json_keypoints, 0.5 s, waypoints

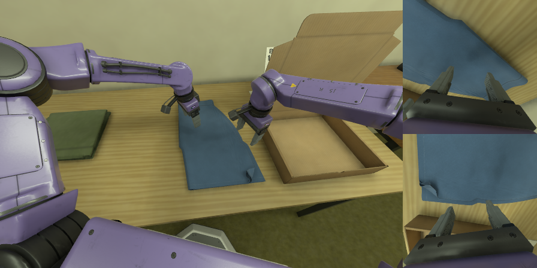R 500 -82 101, 2 3 -100, 74 67 3, 72. L 546 146 93, 12 -12 -99, 70 71 0, 72. Base. Head 12 52. Camera 124 16 547, 60 13 -79, 21 -98 0
{"right": {"points": [497.6, -86.0, 221.1, 465.6, -113.3, 99.5, 534.4, -51.6, 102.7]}, "left": {"points": [532.2, 159.9, 211.2, 578.8, 178.9, 92.9, 514.0, 113.0, 92.9]}, "base": [0.0, 0.0, 0.000], "head": [0.209, 0.907]}

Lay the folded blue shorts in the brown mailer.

{"right": {"points": [544.2, -55.1, 185.0, 502.0, -73.9, 65.0, 586.3, -35.9, 65.0]}, "left": {"points": [480.6, 168.4, 184.4, 524.2, 185.5, 64.6, 440.1, 147.3, 64.2]}, "head": [0.207, 0.908]}
